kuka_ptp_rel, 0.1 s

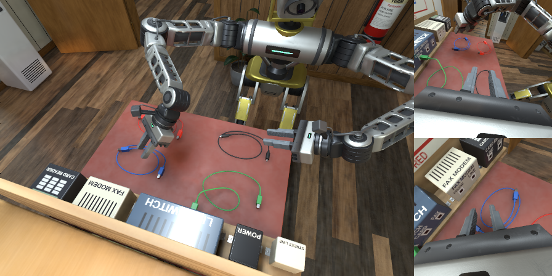R joints 114 46 -115 92 -117 80 91, 585 -345 109, 50 -46 -74, -68 -74 1, 29. L joints 107 42 -109 90 -7 51 -83, 467 22 174, -11 -93 -34, -99 12 0, 27. Torso joints 223. Base. Camera 867 -15 702, -53 -21 -82, -32 95 -4

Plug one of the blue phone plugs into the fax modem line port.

R: PTP_REL {A1 -0.66, A2 2.05, A3 -1.01, A4 -0.05, A5 -2.49, A6 1.60, A7 3.46}
